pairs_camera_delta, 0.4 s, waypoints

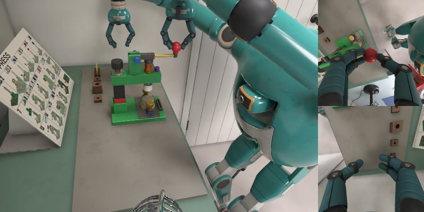R -165 -271 995, -4 79 61, -99 6 -14, 36, tips 0 -27 145, 12 26 146, -12 26 146. L 61 -211 790, -4 79 61, 98 17 -15, 24, tips 0 21 144, 12 -21 146, -12 -20 146. Base. Camera 599, 5 -79 -61

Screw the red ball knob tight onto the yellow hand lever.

R: position x=+0 y=+0 z=-1 rotation rx=-0.3 ry=-0.1 rz=+0.1 thumb thumb_x=+0 thumb_y=-1 thumb_z=-1 index index_x=+0 index_y=+0 index_z=+0 middle middle_x=+0 middle_y=-1 middle_z=+0 | L: position x=-1 y=+0 z=-1 rotation rx=-2.8 ry=+41.7 rz=+32.7 grip=-15 thumb thumb_x=+0 thumb_y=-19 thumb_z=-8 index index_x=+0 index_y=+16 index_z=-5 middle middle_x=+0 middle_y=+15 middle_z=-5
